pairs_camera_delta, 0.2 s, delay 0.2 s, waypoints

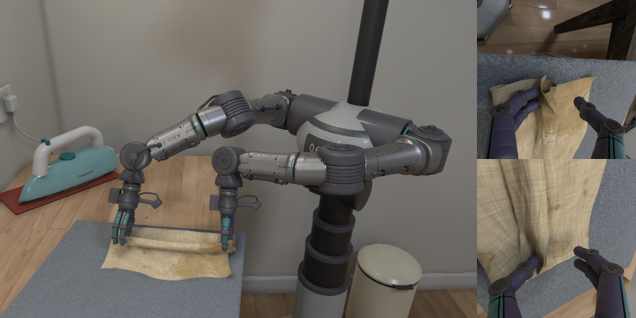R -241 163 809, -17 99 2, -4 1 -100, 36, tips 0 -24 96, 8 23 97, -8 23 97. L -27 175 806, -6 100 2, -3 2 -100, 36, tips 0 24 96, 8 -23 97, -8 -23 97. Camera 1386, 5 -90 -42

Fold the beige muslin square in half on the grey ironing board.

R: position x=-1 y=-2 z=-10 thumb thumb_x=+0 thumb_y=-1 thumb_z=-1 index index_x=+0 index_y=+0 index_z=+0 middle middle_x=+0 middle_y=+1 middle_z=+0 | L: position x=+0 y=-2 z=-10 rotation rx=+0.0 ry=+0.0 rz=+0.7 grip=+1 thumb thumb_x=+0 thumb_y=+1 thumb_z=+0 index index_x=+0 index_y=-1 index_z=+0 middle middle_x=+0 middle_y=+0 middle_z=+0
